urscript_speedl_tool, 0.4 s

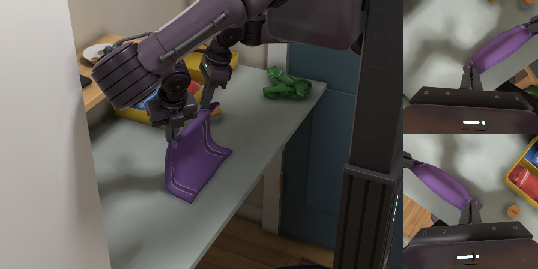R -19 829 1399, -27 96 -7, -23 0 97, 4. L -103 830 1243, -9 96 27, 94 0 33, 4. Base. Camera 995, -2 55 83, 100 3 0

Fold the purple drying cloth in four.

speedl(in_tool([0.027, 0.042, 0.073, 0.00, 0.04, -0.01]), a=5) # right
rq_move(244) # right
speedl(in_tool([0.026, -0.041, 0.070, 0.01, 0.03, 0.00]), a=5) # left
rq_move(244) # left
set_base([0.000, 0.000, 0.000])
